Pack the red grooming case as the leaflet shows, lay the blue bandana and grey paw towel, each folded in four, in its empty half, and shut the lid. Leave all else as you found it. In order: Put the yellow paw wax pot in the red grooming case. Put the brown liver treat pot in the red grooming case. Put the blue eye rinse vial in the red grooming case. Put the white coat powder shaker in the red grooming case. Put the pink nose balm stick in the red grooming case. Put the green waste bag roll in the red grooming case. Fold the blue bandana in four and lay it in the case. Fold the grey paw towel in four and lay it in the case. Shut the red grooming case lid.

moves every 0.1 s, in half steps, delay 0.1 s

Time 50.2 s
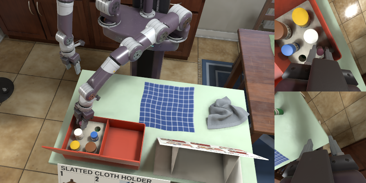C555 R421755462499600499412500547056e438635486 L437775391476594477432500573029e499696448

R546506418492478506497 L504490502
R551506410490478505500 L506468502
R551506410490478503500 L512444505
R550506412490480501500 L539430512502498498503
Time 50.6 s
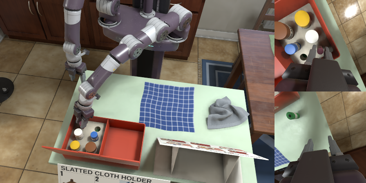C555 R430757443496600493405499532053e446639477 L438769391475594476432500573029e499687448

R553508411488482501500 L571428520504496496505
R553512411488486501500 L599450527506494492500
R548518416488488501500 L615478532506492492500
R539526434 L621492532506490492500
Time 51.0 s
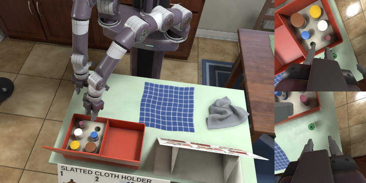C555 R441760423496599485402499521053e453645468 L457759396479595478429501570034e507662448

R526530457 L619496532508490492505
R513518479498498498500 L619496532508488490500
L620496534508486490503
R502498502498500500500 L618494534508486492500
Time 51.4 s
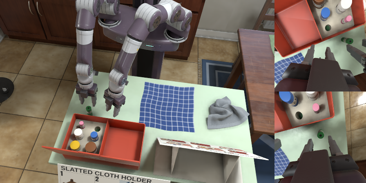C555 R444764417497599484402500520053e454650464 L482758402486597482423501564042e518649449

L619494532508484492500
L619496532508482492500
L619496532508480494505
L619496532508478494500
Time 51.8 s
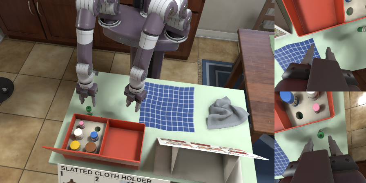C555 R444765417497599483402500520053e454650464 L508757409492599486416501553047e530641449

L620496534508476494503
L618494534508474494500
L616494534510472495500
L617496532510470495500
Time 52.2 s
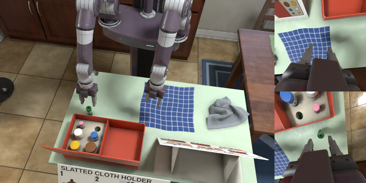C555 R444764417497599483402500520053e454650464 L533756415497600491407500537050e544636450

L617496532510468497505
L615494532510466497500e568490497
L612494534508464496500e568492499
Re500500500 L595496529506468498500e558494501
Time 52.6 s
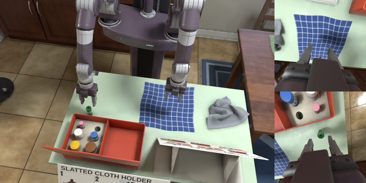C555 R444764417497599483402500520053e454650464 L558755422499600497401500512055e559633451

L571498522506476498500
L539498512504486498500
hold
hold
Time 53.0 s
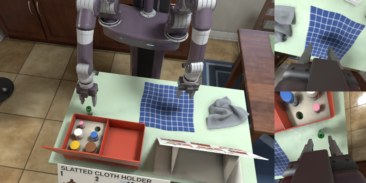C555 R444764417497599483402500520053e454650464 L568755425499600500400499501055e565633451

hold
hold
hold
hold
R500498504
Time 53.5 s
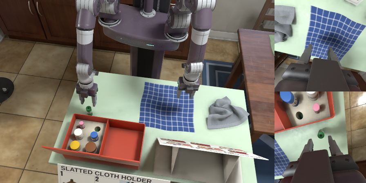C555 R444764417497599483402500520053e454650464 L568755425500600500400500501055e565633451

hold
hold
hold
R498514500
R496532496500502500500
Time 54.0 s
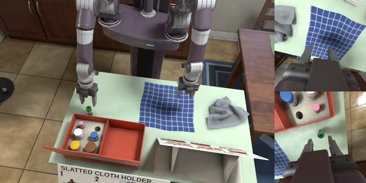C555 R444765417496599483402500520053e454651464 L568755425500600500400500501055e565633451

R494546494
R494550496
R496540498
R498524498498502500469
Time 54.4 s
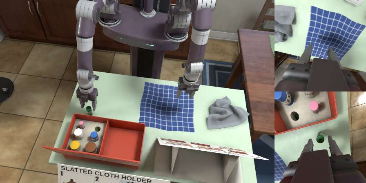C555 R443774416496599484402500521053e453658460 L568755424500600500400500501055e565633451

R498512500
hold
hold
hold
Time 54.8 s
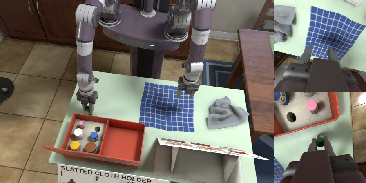C555 R443778415496598483402500521027e453661459 L568755425500600500400500501055e565633451

R500500502500498500495
hold
R500500502500500500500
hold
hold
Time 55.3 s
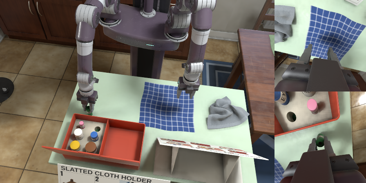C555 R443778415496598483402500521027e453661459 L568755425500600500400500501055e565633451

R500476502
R502448502
R502420498
R504404492
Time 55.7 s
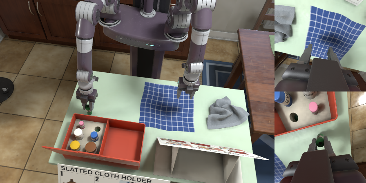C555 R443770415496598483402500521027e454653462 L568755424500600500400500501055e565633451

R515408473502496500500
R527426449502490498500
R536454426500488498500
R544482414498488500500
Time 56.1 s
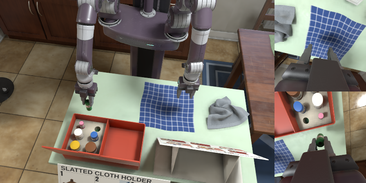C555 R447752407497599483401500516027e458648463 L568755425500600500400500501055e565633451

R544510418498488500500
R537528432498490500500
R522538459498494500500
R509536484
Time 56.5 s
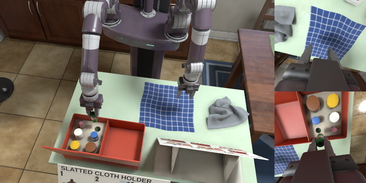C555 R456756390498599484400499509027e462660455 L568755424500600500400500501055e565633451

R500522498
hold
hold
hold
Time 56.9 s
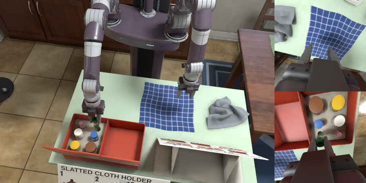C555 R456760389498599483400500508027e462662454 L568755425500600500400500501055e565633451

R500512504
R500524506
R500532506
R500534504
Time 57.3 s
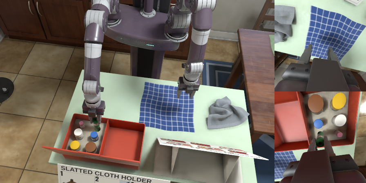C555 R456763390498599483400500508027e462665453 L568755424500600500400500501055e565633451

R500530504
R500524504
R500526504
R500536504
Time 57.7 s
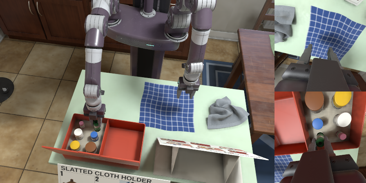C555 R456769389498598483400500508027e462669452 L568755425500600500400500501055e565633451

R498546508
R497548512
R497540516
hold
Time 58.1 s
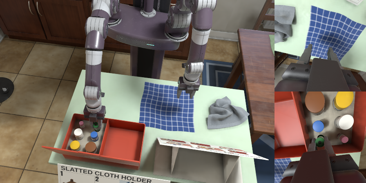C555 R456772387499598480400500508028e461671451 L568755425500600500400500501055e565633451

R499536522
hold
R499534524
R499524524
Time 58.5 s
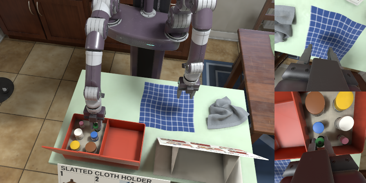C555 R456772387499598480400500508027e461671451 L568755425500600500400500501055e565633451

R499512524
R499496524
R499478518
R500462508
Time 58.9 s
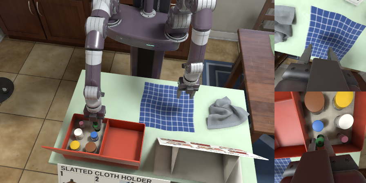C555 R456771390499598483400500508027e462668453 L568755424500600500400500501055e565633451

R500454502
R500462502
R500470502
R500484502
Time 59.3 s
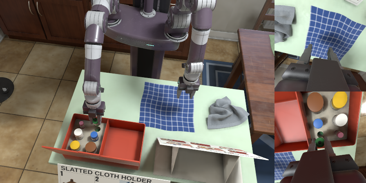C555 R456763390498599483400500508027e462663454 L568755425500600500400500501055e565633451

hold
hold
hold
hold
R498496502494500500500
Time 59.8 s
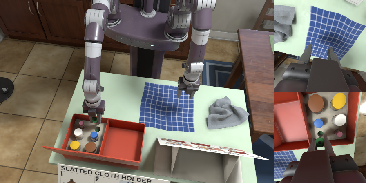C555 R456761390498599483400500508027e462663454 L568755424500600500400500501055e565633451

R498494502488502501500
R500492502484504501500
R500490502478504501500
R500490502476504503500
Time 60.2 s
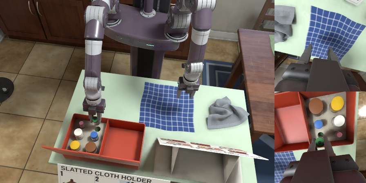C555 R456760390497596471401500510027e462658457 L568755424500600500400500501055e565633451

R498490500478504503500
R498490500482504503500
R500492502486502501500
hold
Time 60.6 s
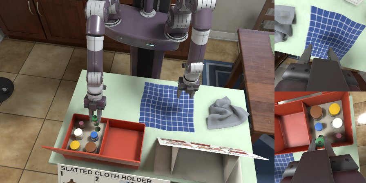C555 R456759389494590458401500513027e463655460 L568755424500600500400500501055e565633451

R500498502
hold
hold
R500506502
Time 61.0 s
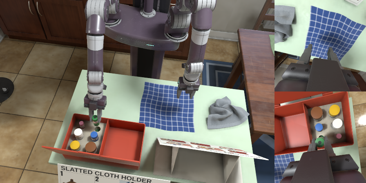C555 R456759389495590457401500513027e463655460 L568755424500600500400500501055e565633451

R500516502
R500526500
R500530500
R500530500
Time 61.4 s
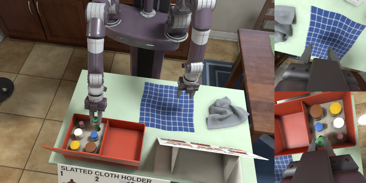C555 R457763389494590458401500513027e463658459 L568755425500600500400500501055e565633451

R500526502
R500518504
R498512504
R498504502
